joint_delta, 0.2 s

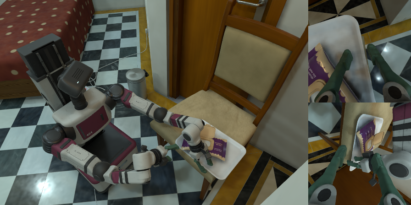R joints 77 2 52 -125 89 -133, 552 125 583, 13 76 -64, 12 63 77, 60. L joints 70 27 45 -156 83 -3, 699 217 486, 55 -4 -84, -8 -100 0, 36. Torso joints 184. Camera 839 -259 1454, -48 49 -73, 75 65 -6

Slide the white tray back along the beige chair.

R500500499500500500500 L500500498501499500464
